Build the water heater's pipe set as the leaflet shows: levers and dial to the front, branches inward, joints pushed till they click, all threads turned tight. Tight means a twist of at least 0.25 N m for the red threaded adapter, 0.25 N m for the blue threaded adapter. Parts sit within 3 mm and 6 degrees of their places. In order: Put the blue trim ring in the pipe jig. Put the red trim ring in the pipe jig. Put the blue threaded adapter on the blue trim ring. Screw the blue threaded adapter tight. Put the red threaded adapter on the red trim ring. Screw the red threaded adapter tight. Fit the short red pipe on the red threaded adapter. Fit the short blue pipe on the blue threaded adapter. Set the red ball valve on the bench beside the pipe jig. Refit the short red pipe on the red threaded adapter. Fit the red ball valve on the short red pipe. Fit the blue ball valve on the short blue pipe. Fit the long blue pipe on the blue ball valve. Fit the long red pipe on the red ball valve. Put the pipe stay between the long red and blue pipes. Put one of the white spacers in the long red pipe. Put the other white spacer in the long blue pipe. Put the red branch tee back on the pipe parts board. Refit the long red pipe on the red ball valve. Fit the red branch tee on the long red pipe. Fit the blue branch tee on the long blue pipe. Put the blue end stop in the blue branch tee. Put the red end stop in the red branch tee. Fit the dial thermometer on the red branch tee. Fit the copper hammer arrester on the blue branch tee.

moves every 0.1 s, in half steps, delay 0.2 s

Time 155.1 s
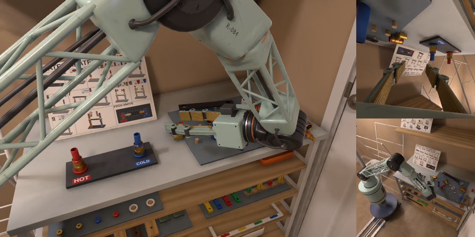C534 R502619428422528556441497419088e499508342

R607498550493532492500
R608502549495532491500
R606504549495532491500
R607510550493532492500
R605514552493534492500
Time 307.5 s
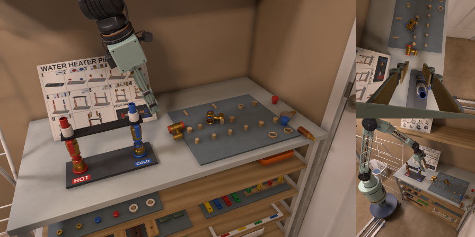C534 R478609439522596516533508406066e416451347

R554584544507498515500
R540582537509498513500
R528574526508500509500
R516558518507500505500
R506542510504500502500
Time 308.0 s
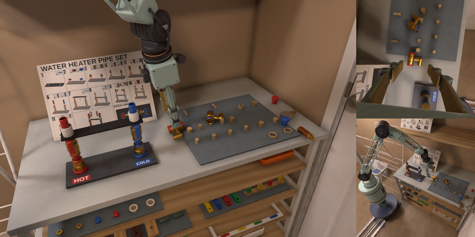C534 R490629450509598519532515407089e435466362

R501524504
hold
hold
hold
hold
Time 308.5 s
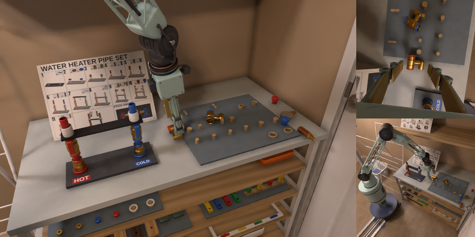C534 R491635451508597521532517407089e438469364

R500514503499502498500
R500526506
R499536508496502498500
R501534507
R501532507
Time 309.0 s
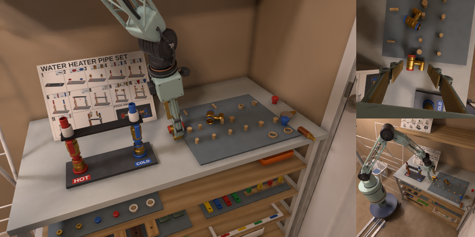C534 R491639452509598519531516406089e439472367

R504524505
R501518504
R503514503
R501508502
hold
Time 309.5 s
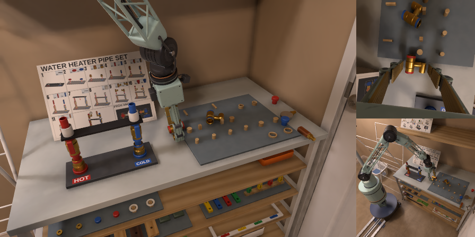C534 R492646454509598519531515406089e440476371

R500500500502500499473
hold
hold
hold
hold
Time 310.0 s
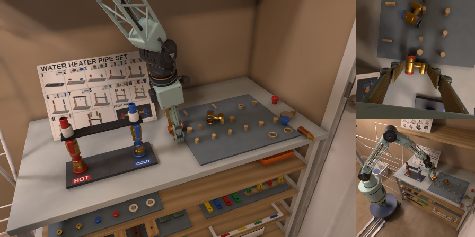C534 R492646453510598519531515406074e440476371

hold
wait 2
R500482500
R498460501498500501500
R495432507498502507500
R493414514497502515500
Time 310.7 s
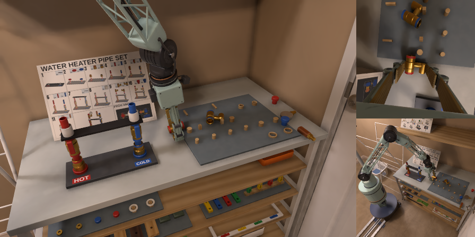C534 R492644454510598519531515406074e439474370

R486400517495504528500
R479392518494504539500
R468394515495504546500
R458396510495504549500
R449400499495506549500
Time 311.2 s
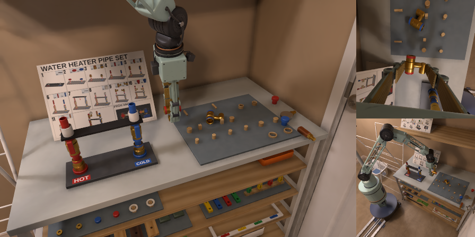C534 R488620457490598514525517404074e441471364

R441408490495506549500
R432414477495506552500
R427420465495506552500
R424432455493504553500
R422440446492504552500
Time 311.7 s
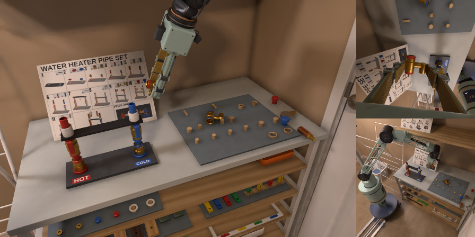C534 R471594453449585512510519402074e447471360

R418452439492504552500
R417458432492504552500
R419466427492504552500
R420472426491502550500
R422480422491502550500
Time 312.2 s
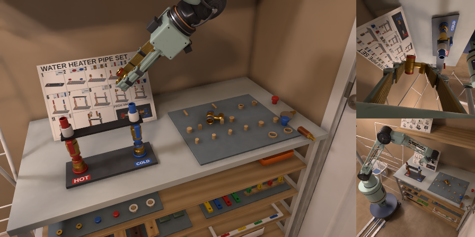C534 R452583439422561512498517401074e451469354

R421486420491502550500
R424494418492502549500
R427500418492500549500
R429506418493500543500
R435514421493498538500
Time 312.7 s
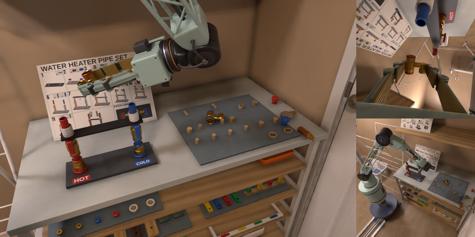C534 R431579419404524515487508401074e457472351

R444518432495496525500
R460524450496496514500
R475522468
R488520484
R496512495500496500500
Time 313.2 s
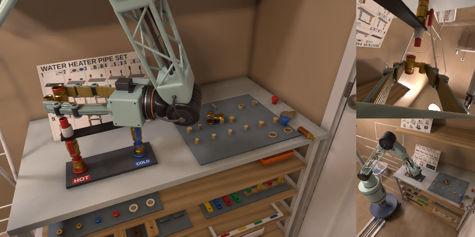C534 R417584402401500517483500401074e463478354

R499506498
hold
hold
R500508500
R502516499
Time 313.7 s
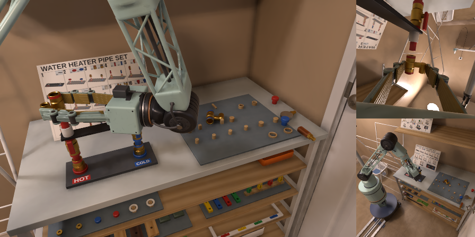C534 R416586401401500515485500401074e464479355

R502518499
R502514499498500501500
R500510500
R500508500
R499506498
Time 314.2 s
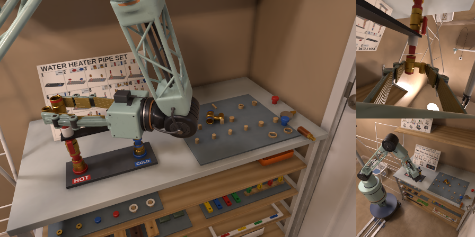C534 R416590401401499515485499401074e466482357

R500506500
R500504500
hold
hold
hold
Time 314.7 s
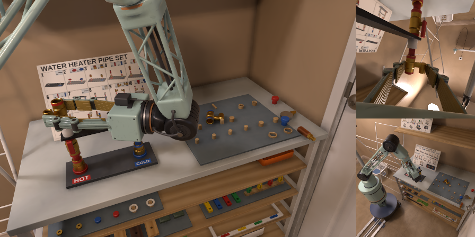C534 R416592401401500515485499401074e467483357

R500506500
R500514500
R500514500
R500508500
R500504500
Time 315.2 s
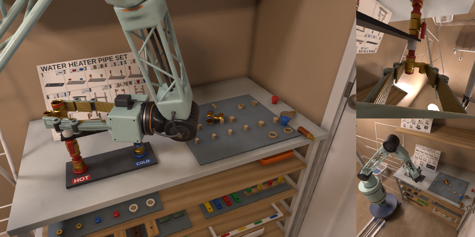C534 R416593401401500515485499401074e468485358

R500504500
hold
hold
hold
R500500500500500500511
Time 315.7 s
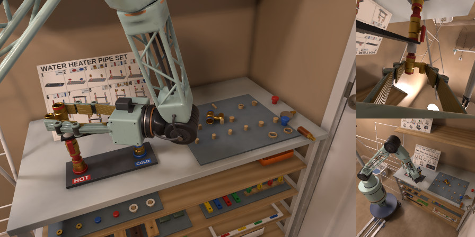C534 R416595401401500515485499401074e468485359

hold
hold
hold
R509500498
R526500496
R537500494496498498500
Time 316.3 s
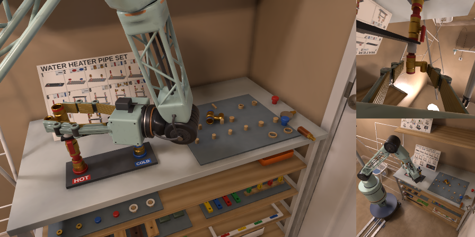C534 R416595401401500515485499401085e468485358

R537498494485494495500
R527496495471490488500
R521494497459488483500
R516492497451486477500
R513488497445486470500
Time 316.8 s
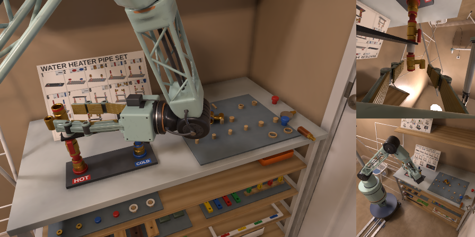C534 R425594399401507510489486402085e468482355

R509484498444488466500
R504480499445492463500
R498478501448496461500
R496478501451500458500
R493478501454504455500
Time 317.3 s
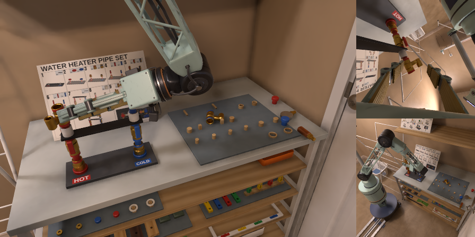C534 R428590399407534490487443419085e452469353

R490480501457508453500
R489480502460512450500
R487480503463516448500
R487480503468520448500
R486480502473524447500
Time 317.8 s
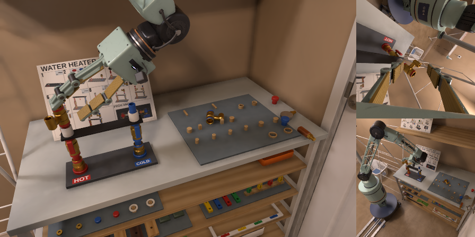C534 R426585399426563476454427450085e431455346

R486480502477528446500
R484480503483532446500
R483480504490536445462
R483480504497538447500
R483480504502542451500
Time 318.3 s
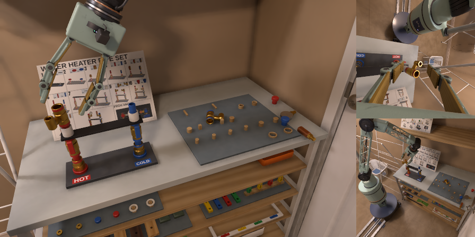C534 R422580400455586475415450482085e409442333

R483480504509544452500
R481480506516546457500
R478480505521548460500
R481484506527548467500
R477484507532546473500
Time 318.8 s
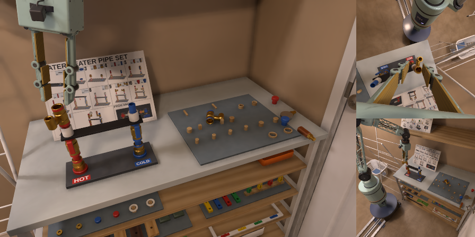C534 R417575401488599491402490519047e390433311

R478488505531540481500
R480496507526530488500
R485506507519518491500
R491516505512510495500
R495516504
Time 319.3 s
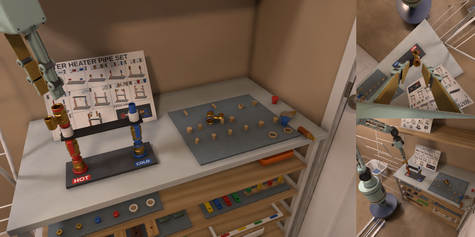C534 R412573403509598514414501552047e381429292

R500508503
hold
hold
R502512499504500499500
R503524497510502496500
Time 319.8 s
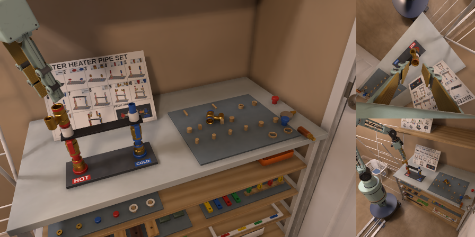C534 R411575404511598518416500554047e381429292

R503532495513502497500
R502530496511502498500
R503530500509502498500
R503528503
R501524504
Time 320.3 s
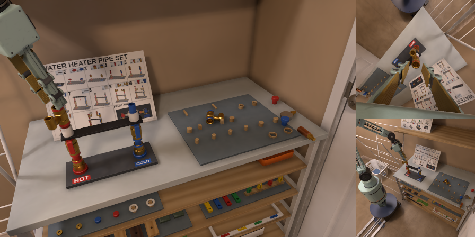C534 R412582403513596525417497555047e381429291

R501516504
R501508502
hold
hold
hold
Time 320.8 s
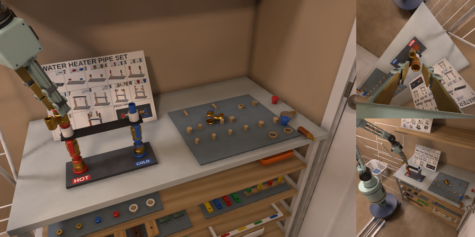C534 R412586404514596526417497555047e381429294

R500500500500500500473
hold
hold
hold
hold
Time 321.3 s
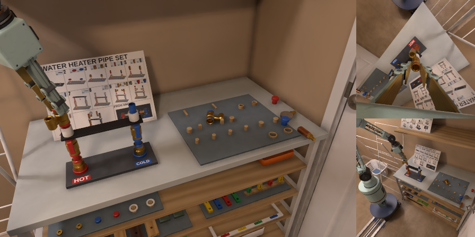C534 R412586404514595526417497555031e381429294

hold
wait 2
R500500500498494501500
R503500500498486501500
R504498502496476501500
R503498503493468501500
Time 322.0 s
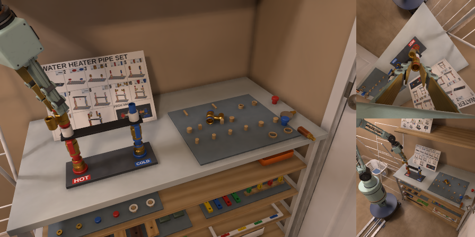C534 R412586404512596526414497551031e382429294

R504498505493458501500
R504496505492452499500
R501496504493448498500
R501496504493444498500
R503498503496444498500
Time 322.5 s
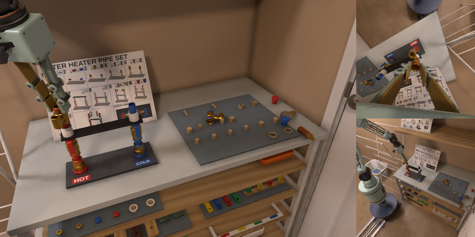C534 R413586405502597522401499515031e384430298

R501498502500444500500
R500500500500442500500
R502498499502442499500
R503498500500440500500
R503498500500438500500
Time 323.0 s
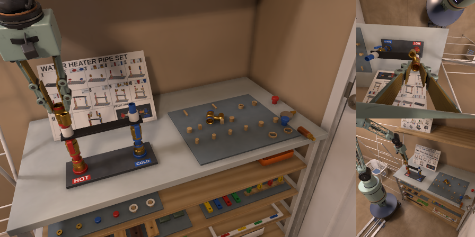C534 R413586406491598520407499463031e387431302

R501500502500438500500
R500500500499438498500
R501498502499438498500
R501500502500438500500
R501498502500440500500
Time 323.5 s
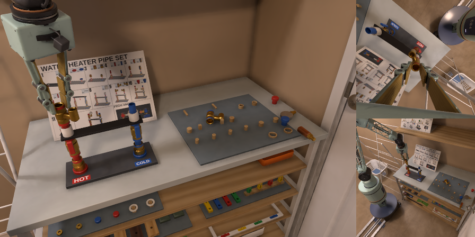C534 R413586406483598512442500418031e391432309

R500500500500442500500
R501500502500450500500
R500500500500460500500
R500498500500470500500
R500498500500480500500
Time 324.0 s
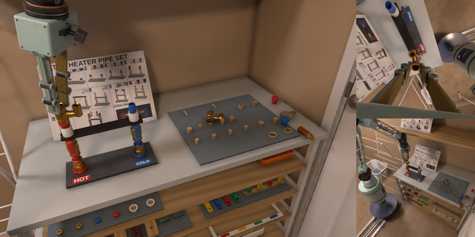C534 R414586406478598503487500401031e394434316

hold
R500498500500498500500
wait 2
R500500500
R502500499
R502504499
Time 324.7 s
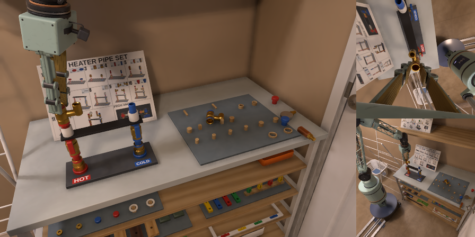C534 R414586406478598501496500400031e395435317

R500506500
hold
hold
R499510498
R499516498
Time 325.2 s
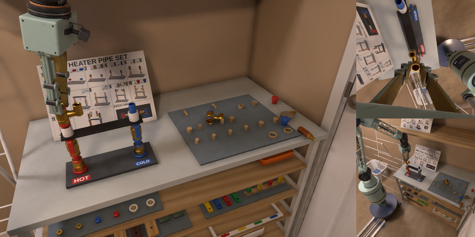C534 R414586406478598501496500400031e395435318

R499522498499500498500
R497528500
R497528500
hold
hold
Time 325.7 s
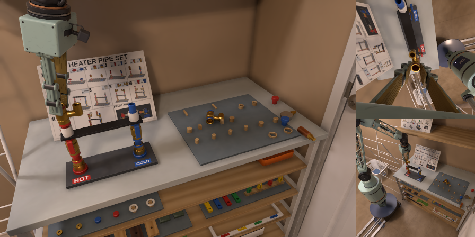C534 R414588406479598501497500400031e395435318

hold
R500510497
R502502499500500500500
R502498499
R502494499
hold
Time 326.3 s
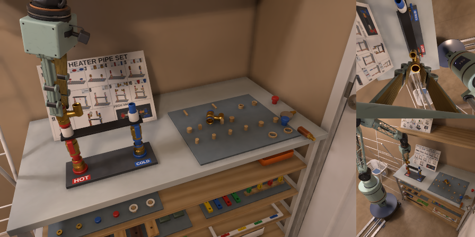C534 R414588406479598501497500400031e395435318

R500494500
hold
hold
hold
R500496500
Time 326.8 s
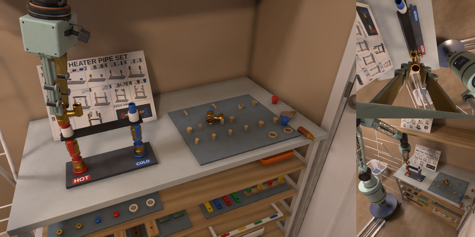C534 R414587406479598501497500400030e395435318

R500494500
hold
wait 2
R500504500
R499508498
R499508498
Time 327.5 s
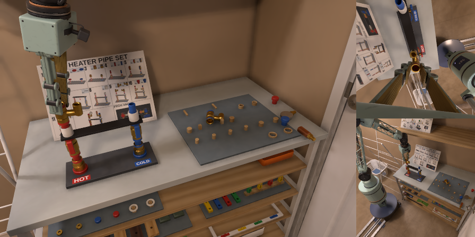C534 R414587406479598501497500400030e395435318

hold
hold
R500500500498500501512
hold
hold
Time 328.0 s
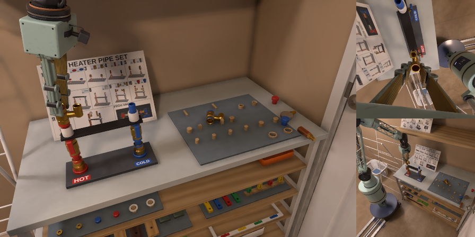C534 R414588406479598501497500400030e395435318

hold
hold
hold
R501492502
R506478500
R507468499500502497500
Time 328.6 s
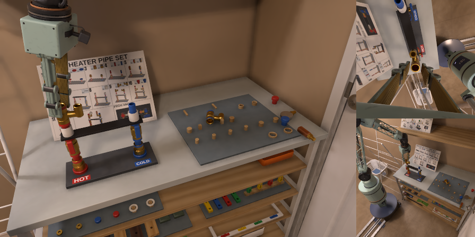C534 R414587406479598500497500400043e395435318

R506470500500504494500
R498476501500508487500
R496480501497510479500
R492480499496510477500
R491484502497510479500
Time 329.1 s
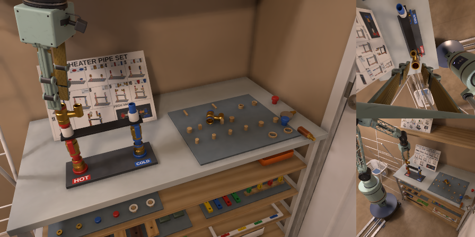C534 R415581406485599501493500400043e391433312

R493494504500508484500
R493506501499506490500
R498510501
hold
R500500500
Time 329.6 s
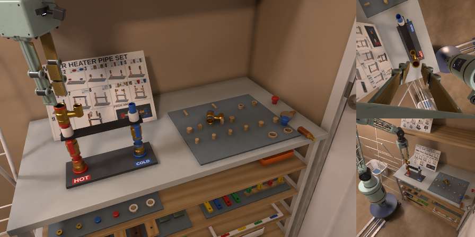C534 R413579406500600500485500401043e387432310

hold
hold
R502490499503500503500
R504480499502500509500
R511478498501500520500
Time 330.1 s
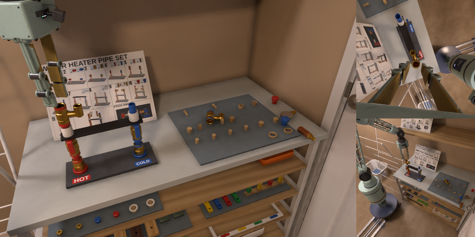C534 R413579407499600500485500401043e387432310

R517486498503498531500
R524494498504498539500
R526494496505498543500
R528498499505498546505
R530500495505498549500
